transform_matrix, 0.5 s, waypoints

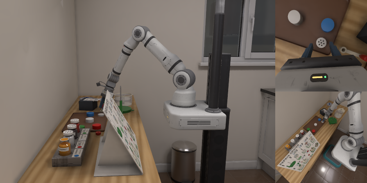R 583 -221 63, 35 18 -92, 43 -90 -1, 57. Base. Camera 389 1484 513, -3 -98 -19, -100 3 1
matrix: 0.829 0.435 0.351 0.583 0.396 -0.901 0.179 -0.221 0.394 -0.009 -0.919 0.063; gripper: 0.057
base: 0.000 0.000 0.000

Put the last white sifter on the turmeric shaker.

matrix: 0.830 0.435 0.350 0.597 0.396 -0.901 0.179 -0.215 0.393 -0.009 -0.919 0.023
